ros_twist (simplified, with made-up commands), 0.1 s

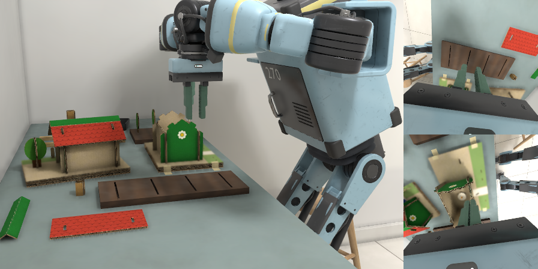R 386 -54 160, 0 2 -100, -100 0 0, 1. L 456 273 186, -1 0 -100, 100 1 -1, 20. Base. Camera 695 1144 361, -27 -93 -24, -96 28 1

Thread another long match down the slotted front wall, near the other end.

right_twist: {linear: {x: 0.005, y: -0.002, z: -0.017}, angular: {x: 0.00, y: 0.00, z: 0.00}}
right_gripper: {position: 0.000}
left_twist: {linear: {x: 0.000, y: 0.000, z: 0.000}, angular: {x: 0.00, y: 0.00, z: 0.00}}
left_gripper: {position: 0.020}
cmd_vel: {linear: {x: 0.000, y: 0.000}, angular: {z: 0.00}}
